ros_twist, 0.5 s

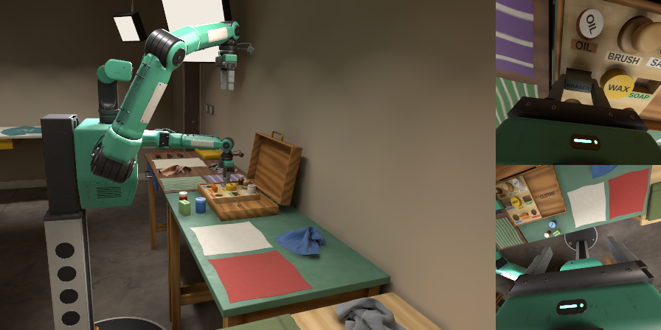R 499 -44 606, 0 0 -100, 0 -100 0, 110. L 629 465 70, -1 0 -100, 7 -100 0, 48. Base. Camera 151 -1482 648, 29 93 -24, 96 -29 3

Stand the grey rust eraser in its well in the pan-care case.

right_twist: {linear: {x: 0.000, y: 0.000, z: 0.000}, angular: {x: 0.00, y: 0.00, z: 0.00}}
right_gripper: {position: 0.110}
left_twist: {linear: {x: -0.001, y: 0.001, z: -0.022}, angular: {x: 0.00, y: 0.00, z: 0.00}}
left_gripper: {position: 0.044}
cmd_vel: {linear: {x: 0.000, y: 0.000}, angular: {z: 0.000}}
